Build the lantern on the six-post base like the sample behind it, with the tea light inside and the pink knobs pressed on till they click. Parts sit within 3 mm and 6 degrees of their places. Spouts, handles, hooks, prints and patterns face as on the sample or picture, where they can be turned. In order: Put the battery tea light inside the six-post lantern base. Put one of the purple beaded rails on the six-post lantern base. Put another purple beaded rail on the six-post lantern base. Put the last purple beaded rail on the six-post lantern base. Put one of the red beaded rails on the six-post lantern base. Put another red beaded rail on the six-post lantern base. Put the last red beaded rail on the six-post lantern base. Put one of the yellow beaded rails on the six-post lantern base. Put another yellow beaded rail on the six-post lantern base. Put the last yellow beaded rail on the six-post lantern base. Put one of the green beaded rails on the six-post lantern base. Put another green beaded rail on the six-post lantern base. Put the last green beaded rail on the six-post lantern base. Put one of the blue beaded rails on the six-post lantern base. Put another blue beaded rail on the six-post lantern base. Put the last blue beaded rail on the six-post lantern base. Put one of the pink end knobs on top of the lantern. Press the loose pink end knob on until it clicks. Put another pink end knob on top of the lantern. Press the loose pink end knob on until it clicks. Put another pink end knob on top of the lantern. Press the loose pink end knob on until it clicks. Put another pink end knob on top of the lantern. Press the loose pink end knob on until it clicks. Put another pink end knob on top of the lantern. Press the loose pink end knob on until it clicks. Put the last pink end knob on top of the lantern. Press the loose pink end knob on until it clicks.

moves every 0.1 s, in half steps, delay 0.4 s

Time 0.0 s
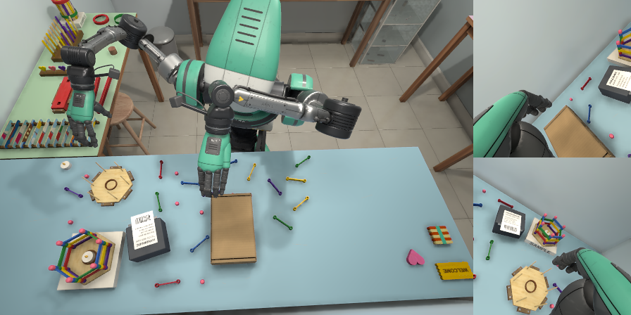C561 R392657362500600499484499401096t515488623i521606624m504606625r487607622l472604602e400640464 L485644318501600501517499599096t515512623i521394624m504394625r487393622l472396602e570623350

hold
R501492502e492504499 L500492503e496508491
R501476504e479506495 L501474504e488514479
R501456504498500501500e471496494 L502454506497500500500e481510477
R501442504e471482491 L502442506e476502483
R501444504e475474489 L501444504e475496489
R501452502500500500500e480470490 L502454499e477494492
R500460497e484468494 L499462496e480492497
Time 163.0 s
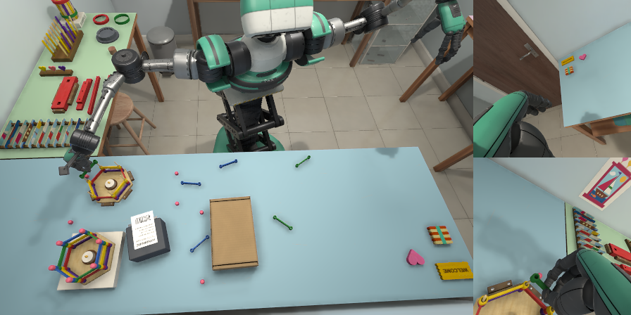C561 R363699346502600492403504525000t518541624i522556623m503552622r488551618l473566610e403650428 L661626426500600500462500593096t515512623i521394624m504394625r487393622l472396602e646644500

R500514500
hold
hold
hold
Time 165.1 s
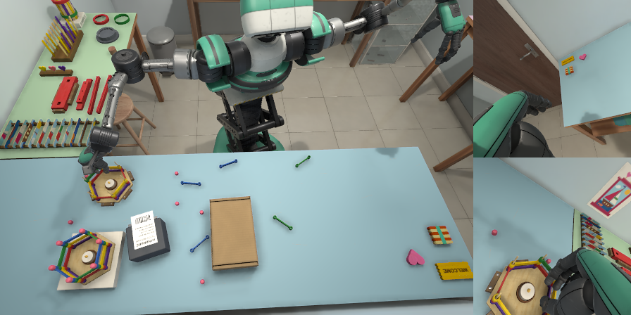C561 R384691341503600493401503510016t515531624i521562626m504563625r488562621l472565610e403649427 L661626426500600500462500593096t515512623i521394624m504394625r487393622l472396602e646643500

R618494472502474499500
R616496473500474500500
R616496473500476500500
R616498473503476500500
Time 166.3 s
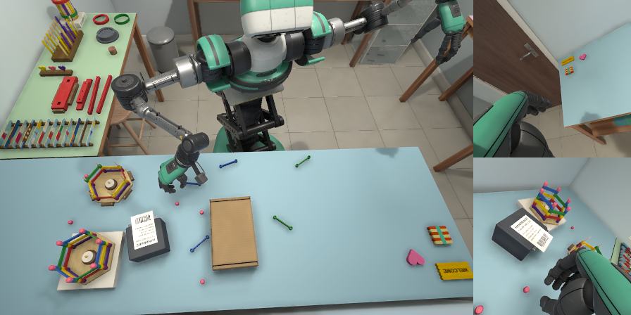C561 R455689324503600498408502460016t515531624i521562626m504563625r488563622l472565610e412648394 L661626426500600500462500593096t515512623i521394624m504394625r487393622l472396602e646643500

R616510473501476502500
R616512473500476500500
R616514473500474500500
R615516474500474500500e585498454
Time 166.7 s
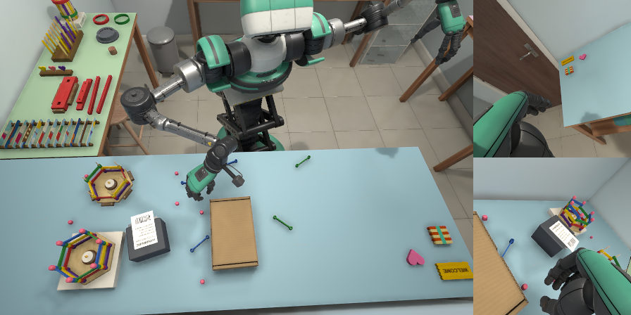C561 R479690319503600499417501445016t515531624i521562626m504563625r488563622l472565610e424647378 L661626426500600500462500593096t515512623i521394624m504394625r487393622l472396602e646644499

R615518474498476501500
R615520474498476501500
R615526474500476500500
R613530473500476500500
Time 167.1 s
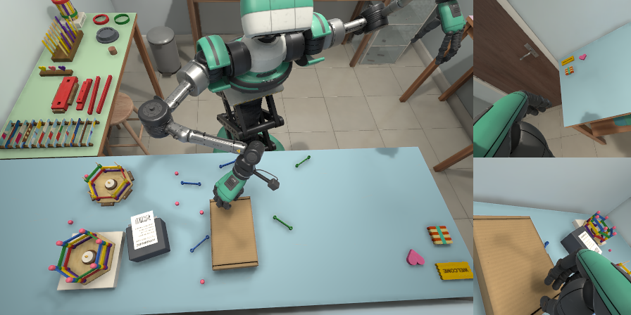C561 R502693313502600500427501431016t515531624i521562626m504563625r488563622l472565610e439648366 L661626426500600500462500593096t515512623i521394624m504394625r487393622l472396602e646644499

R609538473499476498500e592510483
R601548476497478500500e586512490
R591554479497482500500
R567558484498486501500
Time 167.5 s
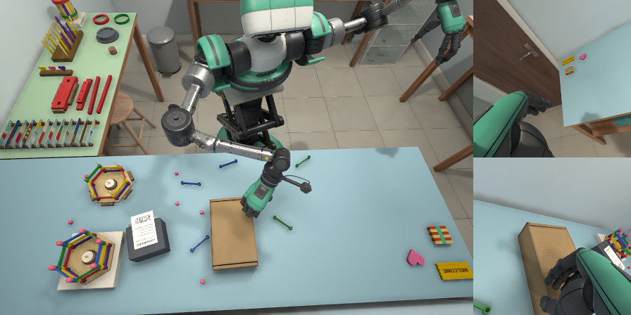C561 R525697308501600501440501420016t515531624i521562626m504563625r488563622l472565610e458649359 L661626426500600500462500593096t515512623i521394624m504394625r487393622l472396602e646643500

R541554488499490498500
R517540493499496498500
R503526498
R500510500
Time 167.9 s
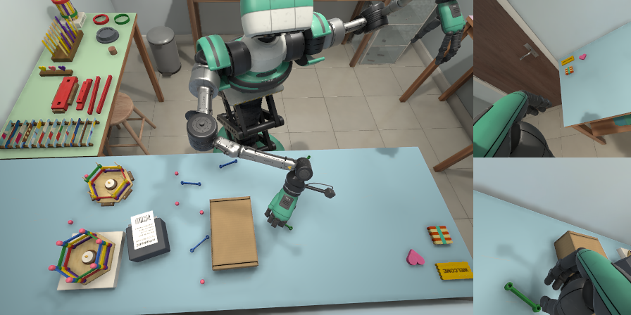C561 R545707304500600500451500413016t515531624i521562626m504563625r488563622l472565610e476652356 L661626426500600500462500593096t515512623i521394624m504394625r487393622l472396602e646644500

hold
R500500500
hold
hold
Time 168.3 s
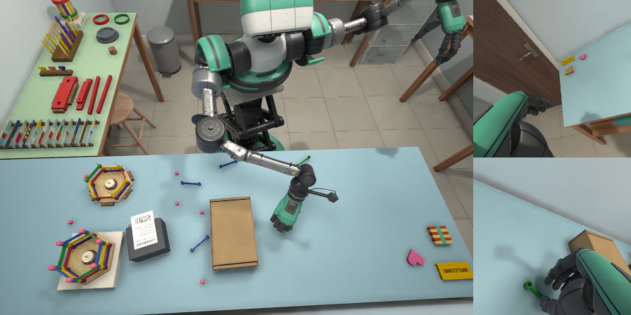C561 R549715302500600500454500411016t515531624i521562626m504563625r488563622l472565610e482656357 L661626426500600500462500593096t515512623i521394624m504394625r487393622l472396602e646644500

R498510501
R497520502500498500500
R497526502
R498524501
R500520500
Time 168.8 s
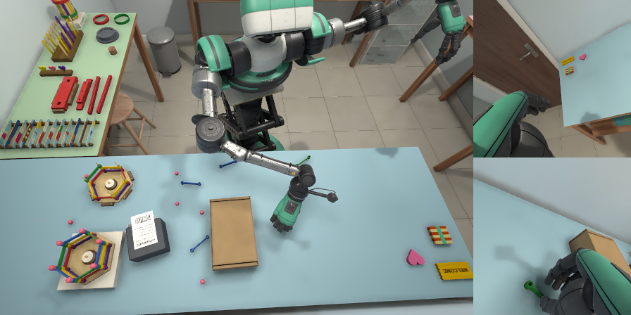C561 R549715302500600500454500411016t515531624i521562626m504563625r488563622l472565610e482656357 L661626426500600500462500593096t515512623i521394624m504394625r487393622l472396602e646644500

R500514500
hold
hold
Ri499501500
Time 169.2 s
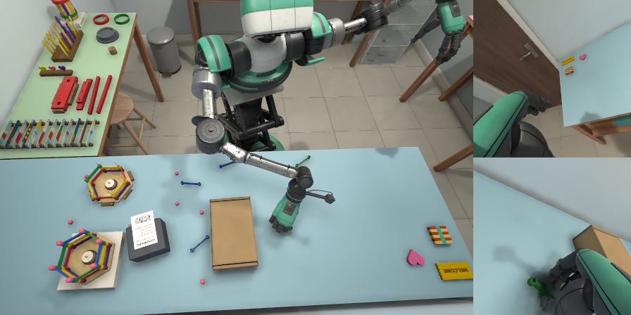C561 R549720303500600500455500411016t515531624i521562626m504563625r488563622l472565610e481658357 L661626426500600500462500593096t515512623i521394624m504394625r487393622l472396602e646644500

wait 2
Rt501514498i500501500m500493499r499494500
Ri501490497
Rt502514497m500493498r500494499
Rt502509497m500493497r501493498
Rt502513495m500492497
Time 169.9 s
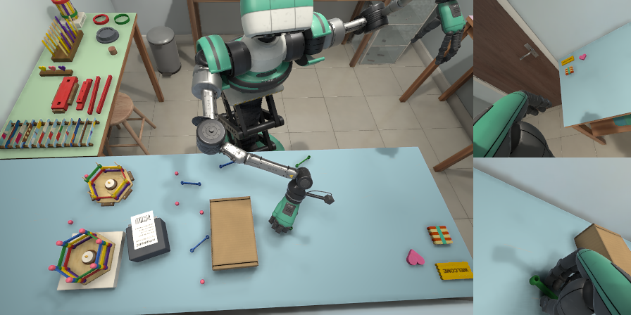C561 R549721303500600500455500411016t515531624i521563626m504563625r488563622l472565610e481659357 L661626426500600500462500593096t515512623i521394624m504394625r487393622l472396602e646644500

Rt502518493
Rt502520491m501492496
Rt502521490i499495498m501491495
Rt501521489
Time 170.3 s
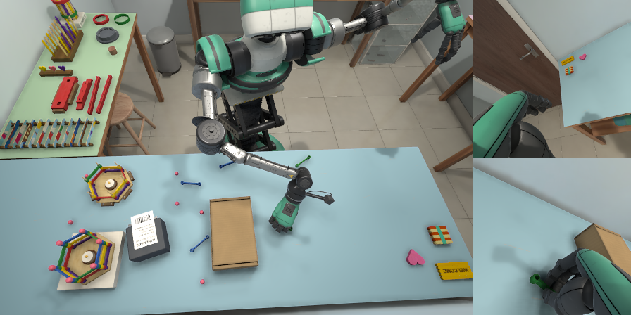C561 R549721303500600500455500411000t517542623i522557624m504556624r488555620l472565610e481659357 L661626426500600500462500593096t515512623i521394624m504394625r487393622l472396602e646644500

Rt501522488m501491495
hold
hold
R500482500
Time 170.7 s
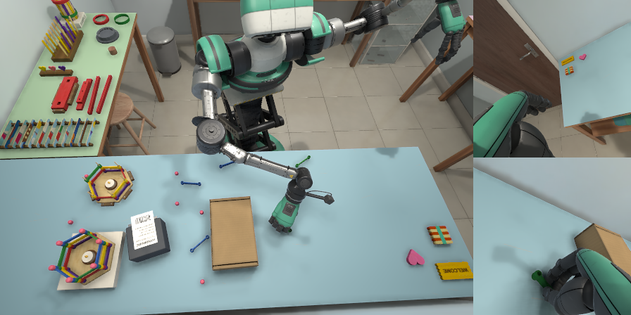C561 R549721303500600500455500411000t518545622i522560625m504555624r488553620l472565610e481659357 L661626426500600500462500593096t515512623i521394624m504394625r487393622l472396602e646644500

R496460498e493476497
R481430494e479462495
R460416492498502501500e460458496
R436416487
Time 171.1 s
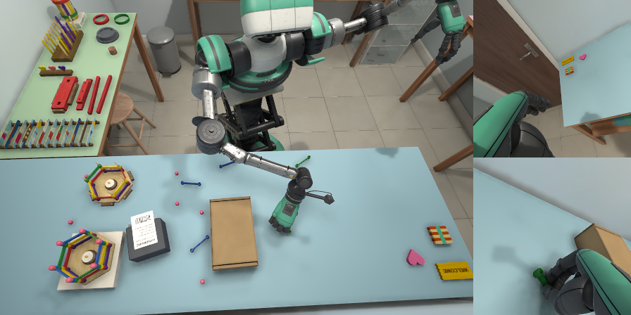C561 R549721303500600500455500411000t518547621i522562625m505556624r488552620l472565610e481659357 L661626426500600500462500593096t515512623i521394624m504394625r487393622l472396602e646644500

R417428483500502503500
R403442481500502503500
R397452483498502504500
R392460487498504504500e412480519
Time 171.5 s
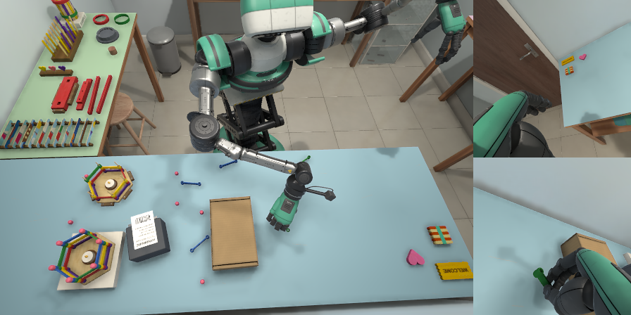C561 R544707301500600499454499411000t519547621i522562625m505555624r488552620l472565610e477653356 L661626426500600500462500593096t515512623i521394624m504394625r487393622l472396602e646643500

R390466491498504504500e414482525
R389472496e412488531
R386472498497502502500e414492537
R385480504498504504500e419494541
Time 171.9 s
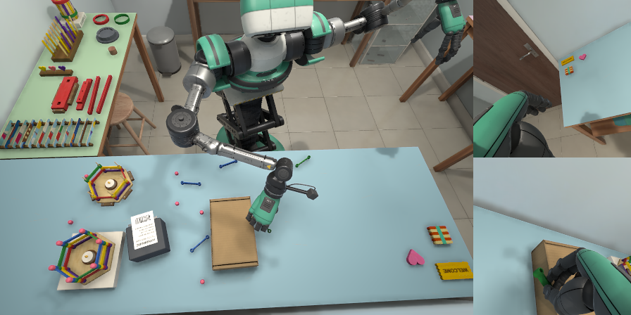C561 R524696298498600498453497412000t519547621i522562625m505555624r488552620l472565610e461648358 L661626426500600500462500593096t515512623i521394624m504394625r487393622l472396602e646643500

R386480506498504504500
R388484512500504503500
R387486514498504504500
R386488520
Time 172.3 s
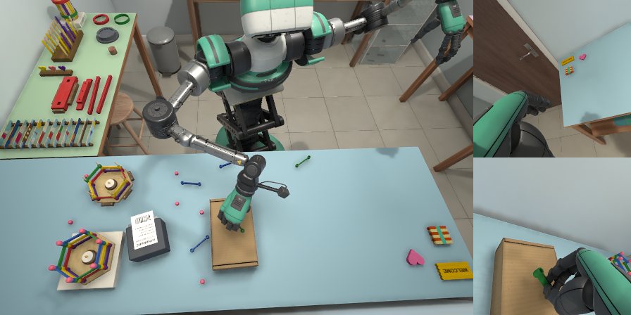C561 R501690297496600496451494413000t519547621i522562625m505555624r488552620l472565610e444646364 L661626426500600500462500593096t515512623i521394624m504394625r487393622l472396602e646644500

R386490523498502504500
R388490529498504504500
R390492532498504504500
R391494537498504504500
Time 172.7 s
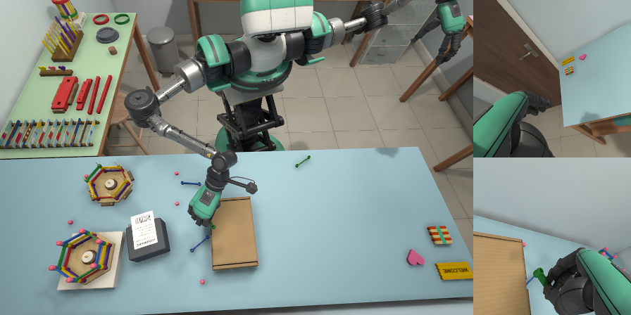C561 R479687299494600494449492414000t519547621i522562625m505555624r488552620l472565610e428646374 L661626426500600500462500593096t515512623i521394624m504394625r487393622l472396602e646643500

R392496538497504502500
R394498544498504504500
R395500549498504504500e463516593
R397502552498504504500
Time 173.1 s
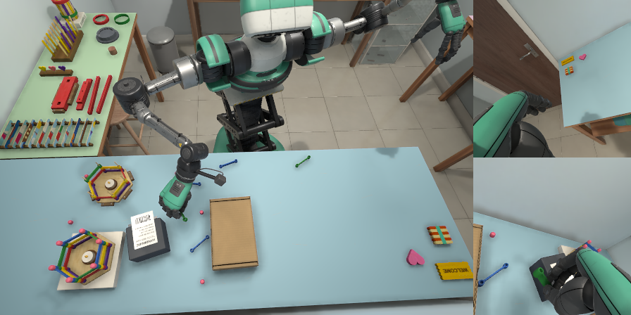C561 R456685305491599493447489416000t519547621i522562625m505555624r488552620l472565610e415647389 L661626426500600500462500593096t515512623i521394624m504394625r487393622l472396602e646643500

R399502555
R402504558498504504500
R405506563498504504500
R406510568498504504500e500516603
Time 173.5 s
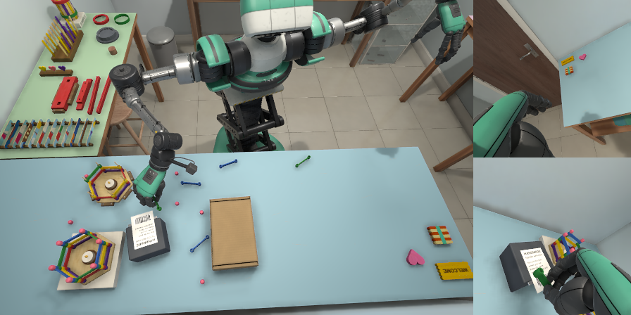C561 R434685314489599491445486417000t519547621i522562625m505555624r488552620l472565610e406649408 L661626426500600500462500593096t515512623i521394624m504394625r487393622l472396602e646643500

R408512571498504504500e507518603
R412518573498504504500e515516603
R419520573498504504500e520510596
R430526567498504504500e523510584
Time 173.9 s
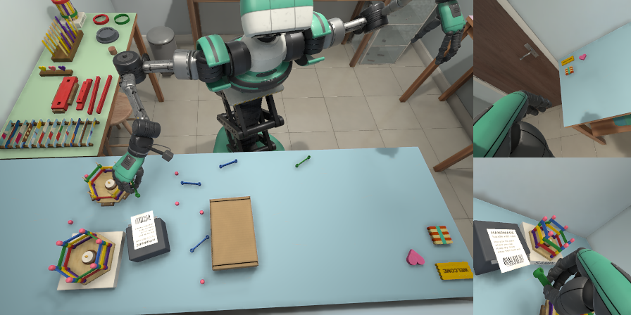C561 R415686326486599490444484419000t519547621i522562625m505555624r488552620l472565610e403652428 L661626426500600500462500593096t515512623i521394624m504394625r487393622l472396602e646644500

R445528557498504504500
R466532539498502501500
R482526520
R493514507
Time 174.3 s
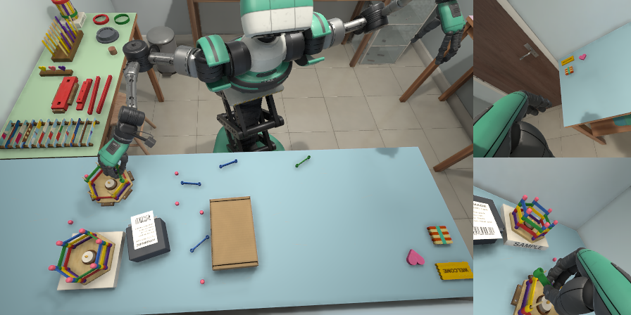C561 R397690341483598489442481421000t519547621i522562625m505555624r488552620l472565610e406655448 L661626426500600500462500593096t515512623i521394624m504394625r487393622l472396602e646644500

R497504502
hold
hold
R501502502495494506500
